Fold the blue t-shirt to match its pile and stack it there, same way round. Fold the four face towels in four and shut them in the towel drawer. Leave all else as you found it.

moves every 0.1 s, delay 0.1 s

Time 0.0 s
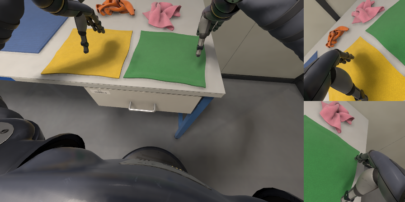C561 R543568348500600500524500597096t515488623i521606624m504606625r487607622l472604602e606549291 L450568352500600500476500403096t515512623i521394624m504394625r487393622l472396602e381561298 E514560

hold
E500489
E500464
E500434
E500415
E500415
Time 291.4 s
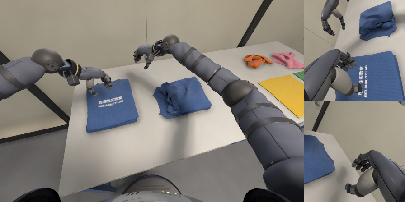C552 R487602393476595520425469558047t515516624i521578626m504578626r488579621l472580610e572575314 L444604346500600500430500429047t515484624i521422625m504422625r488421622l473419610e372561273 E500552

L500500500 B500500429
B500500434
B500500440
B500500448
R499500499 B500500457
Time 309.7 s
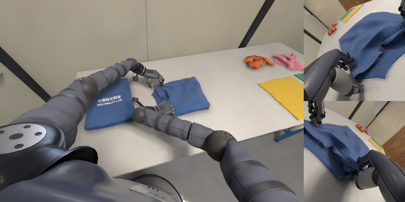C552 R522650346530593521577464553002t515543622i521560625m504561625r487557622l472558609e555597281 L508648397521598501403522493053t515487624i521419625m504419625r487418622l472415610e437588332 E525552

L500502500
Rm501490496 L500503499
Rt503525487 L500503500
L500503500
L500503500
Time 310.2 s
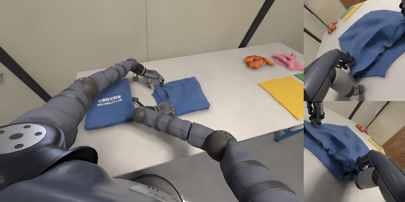C552 R522650346530593521577464553002t516543622i522559625m504560625r487556622l472557609e555597281 L508649398521598502402521492058t515490624i521417625m504417625r487416622l472414610e438588332 E525552

L500505500
L500506500t500498500i500501500r500503500l500503500
Lm500502500r500502500l500502500
L501506499500500499500t500497501i500503500m500503500r500503500l500502500
L502506499500500498500t500494500m500501500r500505500l500504500
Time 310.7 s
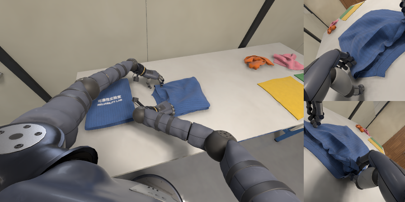C552 R522650346530593521577464553002t516543622i522559625m504560625r487556622l472557609e555598282 L508650398520598502402520492057t515489624i521418625m504418625r487418622l472416610e438588333 E525552

L502506499500500497500t500487500i500505500m500502500l500505500
Lt501479497i500508499m500504499
L503506500500500498500t501480497i499509499m500506499r500503500l500503500
R501500500 L502504500500500498500t500506501i500499500m500502500r500499500l500499500
L501501500500500498500i500498501m500502501r500501500l500500499
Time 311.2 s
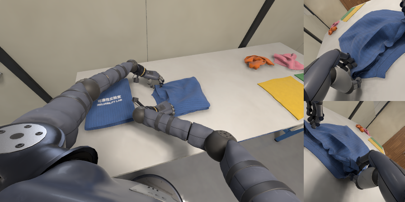C552 R522650346530593521577464553002t516543622i522559625m504560625r487556622l472557609e555597281 L509651398523597502403523492030t516470622i521427625m504423624r487424622l472422610e438589332 E525552

L500501499500500498500t499517503i500497501
L500503499500500498500t499509501i500501500m500503500r500502500l500502500
L500504500t499508501m500502500
L500505500500500499500t500505501i500501500m500501500r500503500l500503500
L500505500500501498500t500499500i500502500r500505500l500506500
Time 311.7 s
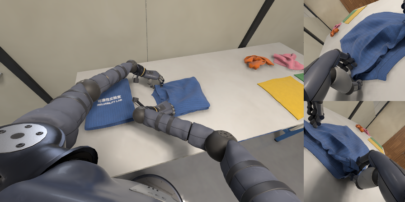C552 R522650346530593521577464553002t516543622i522559625m504560625r487556622l472557609e556597281 L510650398526596502404527492038t516478624i521425625m504425625r487425622l472423609e439590332 E525552

L500505500500501498500t500492499i500505499m500502499r500505500l500505500
L501505500500500498500t500485497i500509499m500504499
L503504500t501479495i500512498m500507499r500502500l500502500
L502502500500500498500t501484495i500510498m500507499r500503500l500503500
L501500500t500493499r500505500l500505500
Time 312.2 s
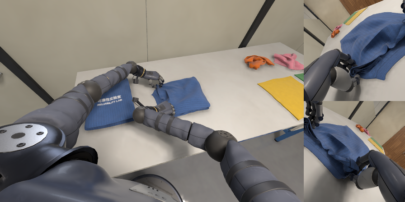C552 R522650346530593521577464553002t516543622i522559625m504560625r487556622l472557609e556597281 L511651398529596502405530493013t516461620i521434624m504431624r487431622l472429609e440591331 E525552

L500501499500500499500t499502502i500503500m500503500r500505500l500505500
L500501500t499506503i500501501m500501501r500504500l500504500
Lt499506502i500500501m500501501r500503500l500503500
R500500500 Lr500503500l500503500
Lt500503501r500503500
Lt500503501i500499500
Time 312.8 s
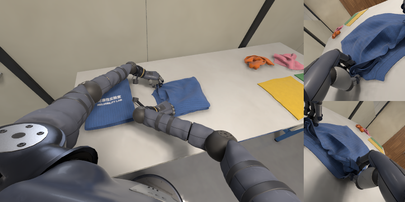C552 R522650346530593521577464553002t516543622i522559625m504560625r487556622l472557609e556597281 L511651398531595502405531493014t516464623i521437625m504434625r487438622l472436609e440591331 E525552

Lt500504501
Ll500501500
Li500499501
hold
L501501500500500499500t499504501r500498500l500498500
L502501500500500498500t499503501r500499500l500499500
L503501500500500498500t500498500i500502499m500501500r500501500l500501500
L503501500500500498500t500492498i500505498m500502499
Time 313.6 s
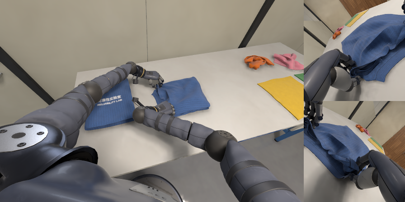C552 R522650346530593521577464553002t516543622i522559625m504560625r487556622l472557609e556597281 L511650398532595502406533493017t516467623i521436625m504435625r487438622l472436609e440592331 E525552

L503501500500500497500t501486496i500508498m500504499
L503500500t502481493i500510497m500505498
L502500499501500499500t502482492i499510497m500506498r500501500
L502500499t502481491i499512496m500506498l500501500
L501500500r500502500l500502500
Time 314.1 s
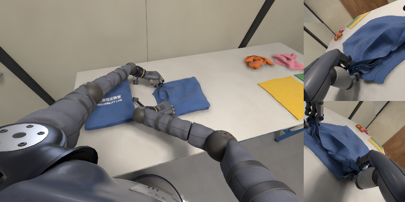C552 R522650346530593521577464553002t516543622i522559625m504560625r487556622l472557609e556597281 L513650398536593503407536493003t516457621i521440624m504439624r487440622l472438609e441593330 E525552

L501501501500500499500t502481491i500514495m501506498
L501501500t502480490i500515495
Li499515495m501507498r500501500l500501500
L501500500t502480490r500501500
L502501500t502479490i499516495r500502500l500502500
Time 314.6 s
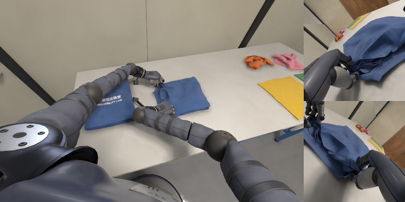C552 R522650346530593521577464553002t516543622i522559625m504560625r487556622l472557609e556597281 L513650398537593503407537493002t517456621i521440625m504439624r487442622l472440609e441593330 E525552

L502501500i499516494m500507497
Lm500508497
L501500500500500500500t502478489i499517494r500501500l501501500
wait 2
Lt503477489m500508497r500501500l500501500
L500500500i499517493
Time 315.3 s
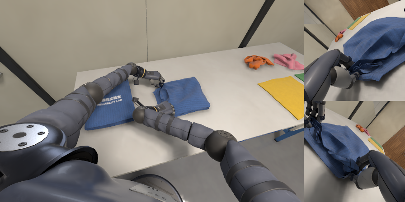C552 R522650346530593521577464553002t516543622i522559625m504560625r487556622l472557609e556597281 L514649398537593503407537493001t516457622i521440625m504441625r488445622l473443609e441593330 E525552

hold
Lt503476488i499518493m501509497r500501500l500501500
Lt503476488
Lm501509496
Ll500501500
Li501519493r500501500
hold
L500500500
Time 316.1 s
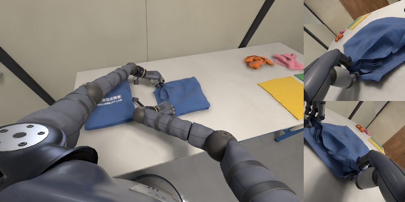C552 R522650346530593521577464553002t516543622i522559625m504560625r487556622l472557609e556597281 L514649398537593503407537493001t517457622i522440626m504441625r488447622l473445609e441593330 E525552

R501498500e500503498 L500498500
R501496500499500501500e501503498 L501497500t502475487m500509496
R501494500499501501500 L501495500500500501500
R502492501499501501500 L501492500500500502500
R502490501499501502500 L501490501500500503500
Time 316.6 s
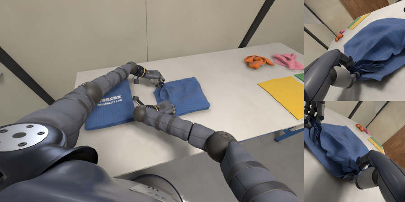C552 R523648346529594519578465552002t516543622i522559625m504560625r487556622l472557609e556598281 L514648398536593503407536493001t517457622i523441626m504441625r488447622l473445609e440592330 E525552

R502489501499501502500 L502489501500500503500
R503488501499501502500 L502488500500500503500
R503488501498501502500 L502488500499500503500
R503488500 L501489500
R502489500499501501500 L501489500500500502500e496491504
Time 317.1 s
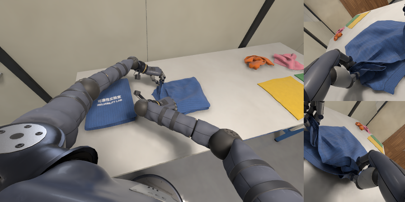C552 R524642347526595516580469552002t516543622i522559625m504560625r487555622l472557609e559596282 L515642398531595502405531493001t517457622i523441626m504441625r488447622l473445609e438589332 E525552

R502491501499501502500 L501491500500500503500
R502493501 L501492500
R501494500499500501500 L501495499500500501500
R501496500 L500496500500500501500
hold
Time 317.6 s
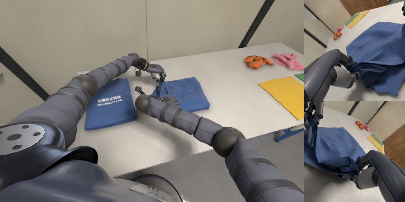C552 R524638347524596515581472552002t516543622i522559625m504560625r487555622l472557609e560595283 L515638398528596502404528493001t517457622i523441626m504441625r488447622l473445609e437585333 E525552

L500499500
hold
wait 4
L503503500500500501500
L505506500500500503500
L506508500500500504500
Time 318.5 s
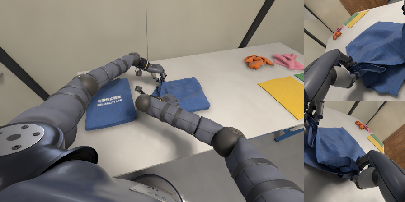C552 R525638347524596515581472552002t516543622i522559625m504560625r487555622l472557609e561594283 L516638398526596502404526493001t517457622i523441626m504441625r488447622l473445609e438585333 E525552

L505508500500500504500
L505508500500500503500
L505507500500500503500
L505507500500500504500
L506507500500500504500
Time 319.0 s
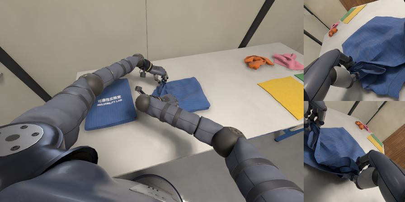C552 R525638347524596515581472552002t516543622i522559625m504560625r487555622l472557609e561594283 L518643398520598502402520493001t517457622i523441626m504441625r488447622l473445609e443585334 E525552

L505507500499500503500
L503506500500500503500
L503506500500500503500
L503507500500500503500
L503507500500500503500
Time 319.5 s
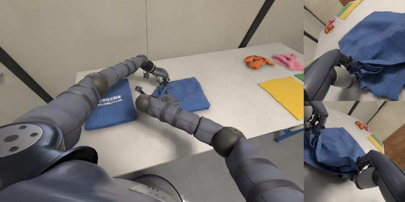C552 R525638347524596515581472552002t516543622i522559625m504560625r487555622l472557609e561594283 L520647399514599501401514493001t517457622i523441626m504441625r488447622l473445609e448585335 E525552

L503506500500500503500
L500504500500500503500t501482492i497515495m501507497r500499500l500499500
L499502500500500502500t499498499i498506498m500502499r500495500l500495500
L498501500500500502500t498508502i498500499m500498500r500492500l500494500
L497502500500500502500t498511502i499498499m500497500r500493500l500493500
